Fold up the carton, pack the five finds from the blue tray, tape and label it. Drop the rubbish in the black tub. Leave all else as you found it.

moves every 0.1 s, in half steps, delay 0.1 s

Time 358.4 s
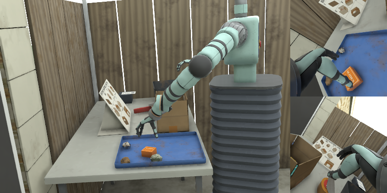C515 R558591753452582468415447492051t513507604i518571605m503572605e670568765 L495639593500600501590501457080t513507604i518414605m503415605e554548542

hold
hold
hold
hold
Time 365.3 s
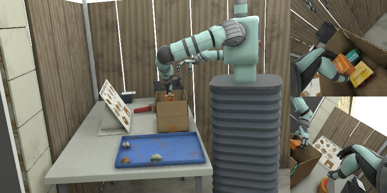C515 R558591754452582468415447492051t513507604i518571605m503572605e670568765 L530621692501600490497490401053t514493605i517428605m503428605e524542606

L500600494
L502590496e527550519
L499568496
L499546496
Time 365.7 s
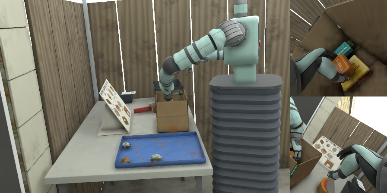C515 R558591754452582468415447492051t513507604i518571605m503572605e671568765 L530641692501600491497491400053t514493605i517428605m503428605e530556610

L500530494501500502500
L499516496t499480497
L500508497
hold
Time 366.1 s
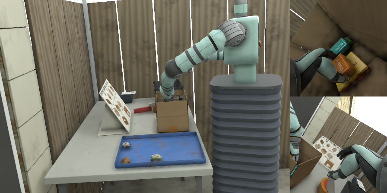C515 R558591754452582468415447492051t513507604i518571605m503572605e670568765 L529647691500600491497491400053t513493605i517428605m503428605e533561612

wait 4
L500500497
hold
hold
Lt501484499i500509500m501506499
Lt500495500i500503500m500502500
Lt500501500i500499500m500499500
